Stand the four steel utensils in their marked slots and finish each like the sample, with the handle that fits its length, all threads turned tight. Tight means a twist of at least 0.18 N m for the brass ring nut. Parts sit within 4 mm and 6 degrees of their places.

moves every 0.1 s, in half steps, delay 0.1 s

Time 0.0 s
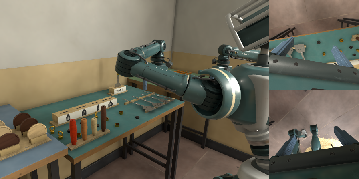C518 R627582535500600501590500544110e701539536 L529579501501600499410500456110e494535436

hold
R500496500 L500496500
R500488500e500488500 L500488500e500488500
R500476500e500474500 L500474500e500474500
R500464500e500462500 L500464500e500462500
R500454500e500458500 L500456500e500458500
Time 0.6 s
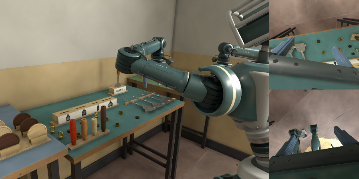C518 R627578535500600501590500544110e701536536 L529575501501600499410500456110e494533436

R500448500e500456500 L500450500e500456500
R500450500e500456500 L500450500e500456500
R500456500e500456500 L500456500e500456500
R500458500e500456500 L500456500e500456500
R500458500e500456500 L500456500e500456500
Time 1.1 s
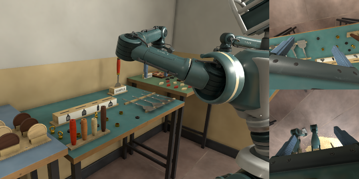C518 R627565535500600501590500544110e701524536 L529562502501600499410500456110e494521436

R500458500e500456500 L500458500e500456500
R500456500e500456500 L500456500e500456500
R500456500e500456500 L500456500e500456500
R500456500e500456500 L500456500e500456500
R500458500e500456500 L500458500e500458500
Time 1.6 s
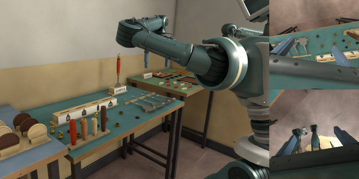C518 R627553535500600501590500544110e701512536 L529549501501600499410500456110e494508436

R500458500e500458500 L500458500e500458500
R500460500e500460500 L500460500e500458500
R500462500e500460500 L500462500e500460500
R500468500e500462500 L500468500e500462500
R500478500e501470502 L500478500e497470499
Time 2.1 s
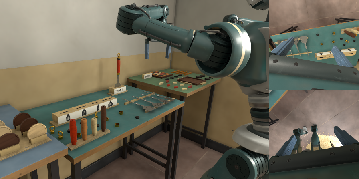C518 R627542535500600501590500544110e701501536 L529538502501600499410500456110e494497436

R500490500
hold
hold
hold
hold
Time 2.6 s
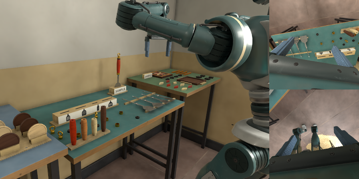C518 R627540535500600501590500544110e701497536 L529537501501600499410500456110e494493436

hold
B502502502
B505506506
B509511512
B514516517
B518520521
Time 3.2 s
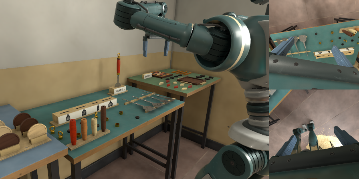C518 R623540536500600501589500545110e696497538 L525536501500600499411500454110e491493435

L498500501 B521524524
B523527528
B526531532
B528533535
B530536537
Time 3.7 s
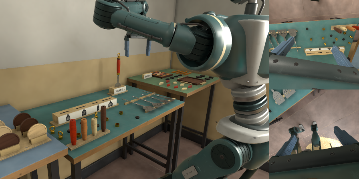C518 R595540540500600501584500554110e668497549 L501536495500600500416500446110e474493426

B531537539
B531538540
B532538540
B532538539
B531537538
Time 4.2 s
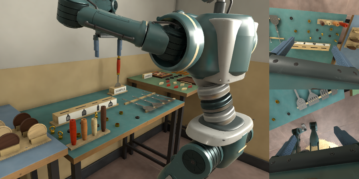C518 R553540539500600501575500566110e624497560 L467536481501600500425500434110e450493409

B529536537
B528534535
B526531532
B523527529
B520524525
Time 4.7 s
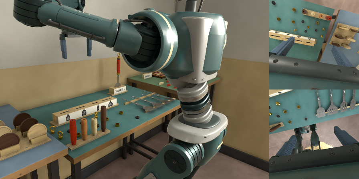C518 R514540534500600501566499576110e582497563 L437537464501600500435500424110e430493391

B517520521
B514515516
B510511512
B506507507
hold
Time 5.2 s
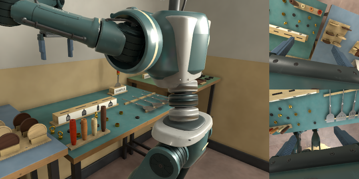C518 R494540529500600501560499580110e559497563 L422537453501600500441500420110e421493380

hold
hold
hold
hold
hold
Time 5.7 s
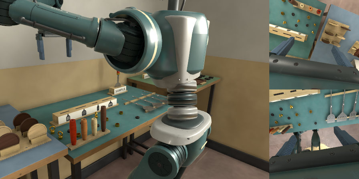C518 R493540528500600501559500580110e558497563 L421536453501600500441500419110e420493379

hold
hold
R499500498498500501500
R497502493496502502500
R494504487491506504500
R492506482486508504500
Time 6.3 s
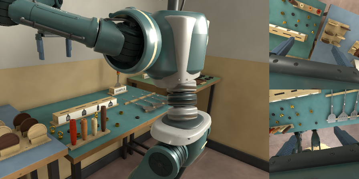C518 R493540528499600499560501580110e558497563 L421536453501600500441500419110e420493379

R488508477483512505500
R485506472479514507500e510506502
R483504466474516510500e511502500
R478502461469520509500e512506501
R475500459465524509500e512510501
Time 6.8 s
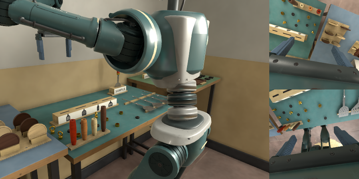C518 R489542520492598482568519571110e559499564 L421536453501600500441500419110e420493379

R472496458462528508500e514514502
R468490457458534508500e514518502
R462480460454538510500e521514502
R458474464449540509500e521518502
R454468470446544506500e521520502
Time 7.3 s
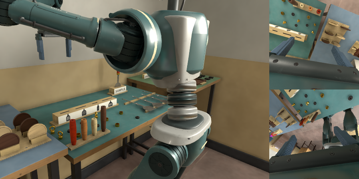C518 R481540509475584452581546537110e563502564 L421536453501600500441500419110e420493379

R450460481441548504500e522520501
R447454493438550503500e524516500
R444452512435554502500e523516498
R441450530432558500500e523520498
R443452549429562499500e530520498
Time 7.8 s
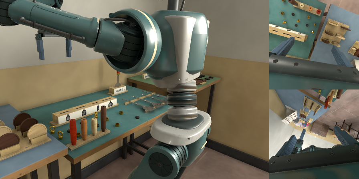C518 R467528505444548432581550470110e569507564 L421536453501600500441500419110e420493379

R446458570429564497500e527516497
R451466592427566498500e524516496
R461476614427568498500
R473492632424570497500
R489510647424574497500
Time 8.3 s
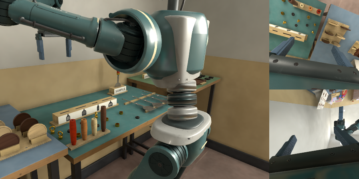C518 R453518526410510458542503409110e576512563 L421536453501600500441500419110e420493379

R508528656427576498500
R529544660429578497500
R552562661431580498500
R573578654436580498500
R573602630434574494500
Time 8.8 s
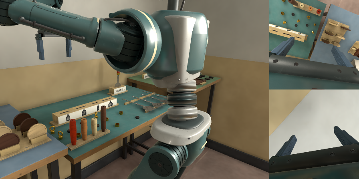C518 R457527568403507524477439425110e584516561 L421536453501600500441500419110e420493379

R558628597429562488500
R549642575426558487500
R554642563431560487500
R567636551434560485500
R576630532438560484500
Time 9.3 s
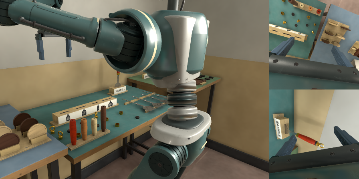C518 R473561595434546560444417502110e583520562 L421536453501600500441500419110e420493379

R590614530443568484500
R618588544449584483500
R638566544452594482500
R637550522457592482500
R626538499459586481500e499514498
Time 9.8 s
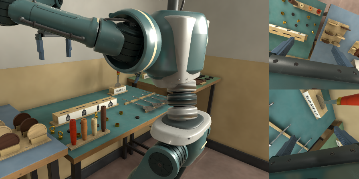C518 R502589607486583554466445576110e579523562 L421536453501600500441500419110e420493379

R613528483461580482500
R596518470463572481500
R580508462466564482500
R566502457469556483500
R556496458471548484500
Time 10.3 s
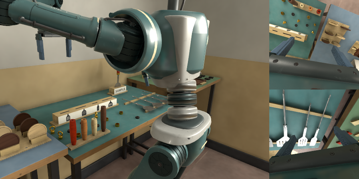C518 R531596602528595514525479595110e579525562 L421536453501600500441500419110e420493379

R544490461472542486500e503512497
R532488464475536489500
R526488469478528490500
R520488476483522492500
R513490481488516492500
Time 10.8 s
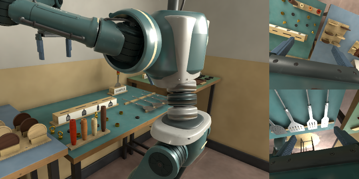C518 R542594592538590477558497582110e580527561 L421536453501600500441500419110e420493379

R510494487491512495500
R503496492495506498500
hold
hold
R500500500500500500500
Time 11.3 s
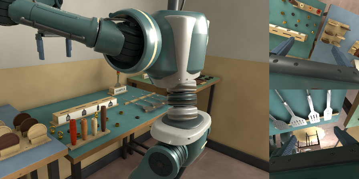C518 R545592589538586467565500576110e580527561 L421536453501600500441500419110e420493379

hold
R501504502500500500460 L501500497500500500460
R501524502500500500460 L502500479500502500460
R500550500500500500460 L502500460500502500460
R502576499500500500460 L503500437500504500460
R500588500500500500460 L506500419500506500460
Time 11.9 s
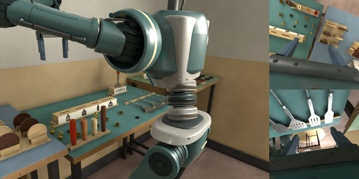C518 R545600589538586467565500576087e579529561 L422536447501600500440500420083e421494375

R500578500500500500460 L506500410500506500464
R500554500 L506500410500506500500
R500528500 L507500412
L507500416498504501500
L504498435497504499500
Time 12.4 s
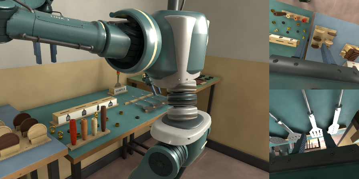C518 R545615589538586467565500576043e573537560 L424536423500600500436500423042e429501353

L502498455497504499500
R500500500 L501500478
L499500494500500500500
L500500500
hold
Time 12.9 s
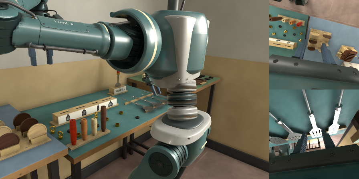C518 R545615589538586467565500576042e573536560 L424536414500600500434500425042e435505344

R501504502
R497520508503500501500
R494538511503502503500
R495546509503502503500
R500544504
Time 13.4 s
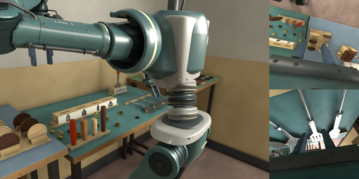C518 R544621591537587468566500575042e571539560 L424536414500600500434500425042e435505344

R501526502
R498508501
R500500500
hold
R500500500500500500460
R500500500500500500460
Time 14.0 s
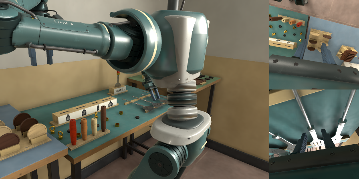C518 R544625591537588469566500575042e568542559 L424536414500600500434500425042e435505344

R500500500500500500461
hold
hold
hold
hold
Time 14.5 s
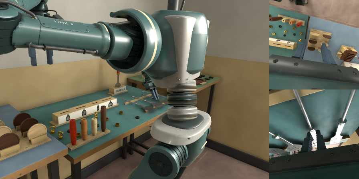C518 R544625591537588469566500575013e568542559 L424536414500600500434500425042e435505344

hold
R500474500
R497448497501500502500
R477434484508500508500
R456434465514500516500
R438442449518500521500e553456501
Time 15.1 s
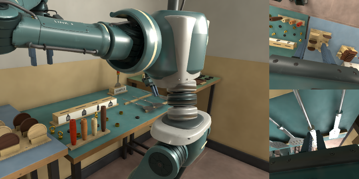C518 R542616590534589471566499575013e574537560 L424536415500600500434500425042e435505344

R426456437519500522500
R418466429519500522500
R416472430519500524500
R414478429519500524500
R414482429519500522500
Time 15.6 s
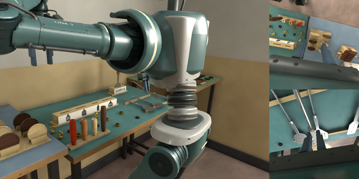C518 R522604573514598489566499575013e583530560 L424536414500600500434500425042e435505344

R414482429519500522500
R414482429521500523500
R414484429521500523500e454520505
R414484429519500522500
R414484429519500522500
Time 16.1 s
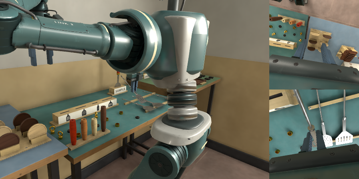C518 R499600553493599508566499575013e575534561 L424536414500600500434500425042e435505344

R414484429521500523500
R413484427521498523500
R413482427521498523500
R414482429519500524500e403534473
R414482429519500524500e400528468
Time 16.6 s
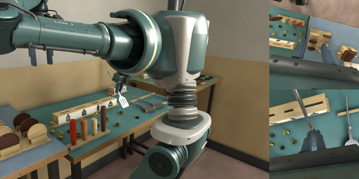C518 R475595533471592526565499576013e554544558 L424536414500600500434500425042e435505344

R414482429521500523500e401528459
R415480426521500523500e401526450
R415480426519498522500e404520442
R417480425519498522500e408514436
R417480425521500523500e412510430
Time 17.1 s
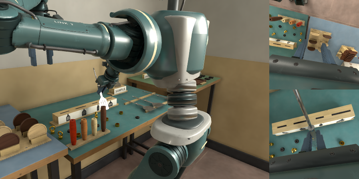C518 R452590512453577542566499575013e527551545 L424536414500600500434500425042e435505344

R417482425521500523500e418506423
R418486425519500524500e424502418
R423488425519498522500e434500416
R437492438516498517500e450498428
R456496456510498513500
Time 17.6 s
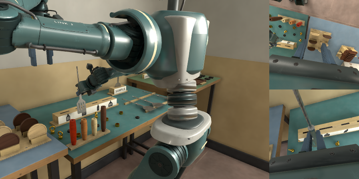C518 R429586492438556555566499575013e505553523 L424536414500600500434500425042e435505344

R479498478506498508500
R495500494
hold
hold
R480500520
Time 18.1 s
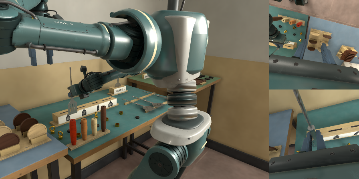C518 R424585486434549557565500576013e501553516 L424536414500600500434500425042e435505344

R458498538
R447500548498500501500
R446504546e494484507
R458510538498500501500e495488502
R472518526e497496499
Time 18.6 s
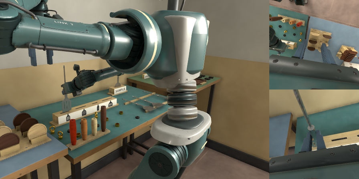C518 R412586496434549557566500575013e500550517 L424536414500600500434500425042e435505344

R487514510
R496504502
hold
hold
R500502500
R500506500
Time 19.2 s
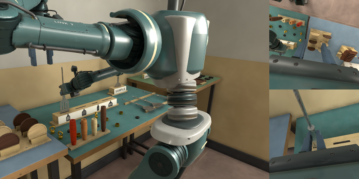C518 R409588498434550557566501576013e500550517 L424536414500600500434500425042e435505344

R500510500
R502510499501498502500
R502510499
R500510500
R500508500
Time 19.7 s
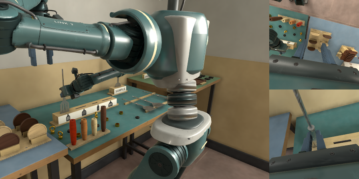C518 R409591498433549556565501576013e500551517 L424536414500600500434500425042e435505344

hold
R500500500
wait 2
R500514500
R500530500
R500536500
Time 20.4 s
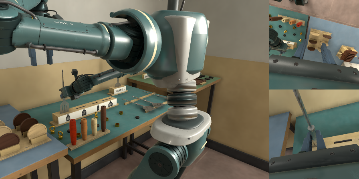C518 R409593498433549556565501576013e501552516 L424536414500600500434500425042e435505344

R499532498
R500518500
hold
R500500500
hold
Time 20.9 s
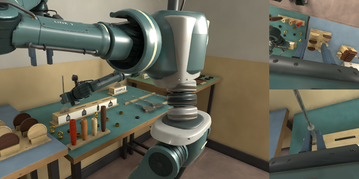C518 R409600498433549556565501576013e501555514 L424536414500600500434500425042e435505344

R500500500500502500529
hold
R502500499500500500500
hold
hold
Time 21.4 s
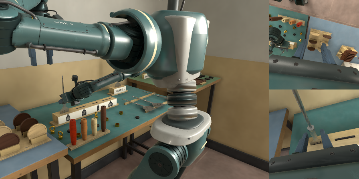C518 R409599498434549557565501576040e501555513 L424536414500600500434500425042e435505344

hold
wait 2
R501496497
R509478491
R522458486497500497500e499484522
R547450492487500486500e509480544 L500500500
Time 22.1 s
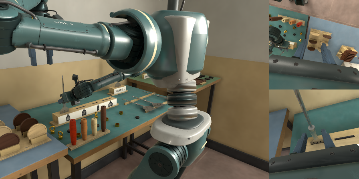C518 R410598497434549557565501576042e501555514 L424536414500600500434500425042e435505344

R572454505481500476500e525484561
R590472526476500471500e541490574
R600488543475500469500e556496578
R602500553475500469500e567498577
R600506558473502468500e574498572
